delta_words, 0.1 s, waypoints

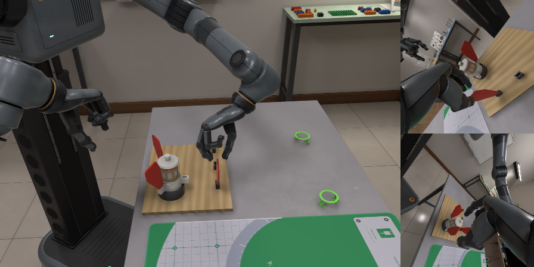R -233 403 622, 35 94 0, 28 -11 95, 35, tips 16 11 123, 27 81 125, 6 43 75, -13 40 67. L 25 535 713, -3 94 -33, 100 3 1, 22, tips 17 -27 123, 25 -66 125, 6 -66 124, -13 -41 67. Camera 1426, -2 55 83, 100 4 0

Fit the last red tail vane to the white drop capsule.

R right 0 tipaway 0 close 1t500500500i500500500m500500500r500500500 L down 17 away 1 cw 1 close 4t500498500i500501500m500501500r500500499
